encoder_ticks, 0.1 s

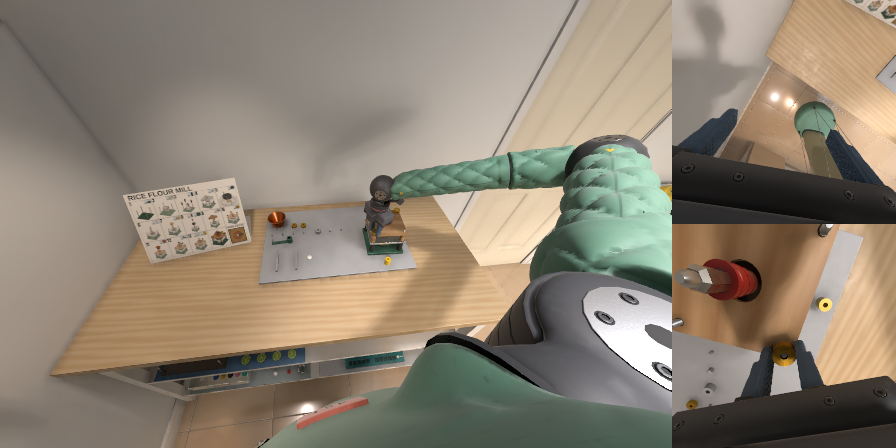R joints 83 73 -109 114 -104 67 -52, 621 -452 156, 0 0 -100, -99 -13 0, 27. L joints -2 113 14 112 115 -92 25, 588 556 634, 0 0 -100, 0 -100 0, 110. Torso joints 910. Base. Head -26 45. Camera 134 -36 812, 63 -31 -71, -44 -90 0
2994,2876,807,3351,868,2816,1451,27,2026,3328,2205,3320,3357,1006,2337,110,910,0,0,2048,1750,2556

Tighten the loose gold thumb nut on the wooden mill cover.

2971,2878,834,3350,866,2825,1761,0,2025,3328,2205,3320,3357,1006,2337,110,910,0,0,2048,1751,2556
